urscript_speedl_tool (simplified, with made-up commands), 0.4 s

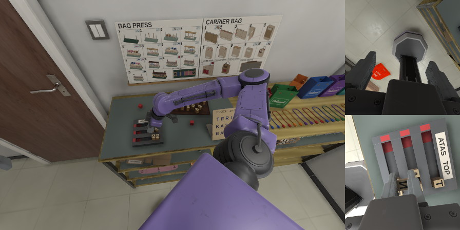R -119 584 382, -40 92 0, -7 -2 100, 21. L -394 279 58, 0 100 0, 69 0 72, 94. Head -46 51. Camera 685, 0 78 63, 100 0 0

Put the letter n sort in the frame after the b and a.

right: speedl(in_tool([0.007, -0.022, 0.016, 0.05, 0.03, -0.03]), a=5)
right: rq_move(255)
left: speedl(in_tool([0.000, 0.000, 0.000, 0.00, 0.00, 0.00]), a=5)
left: rq_move(0)
set_head([0.00, 0.00])
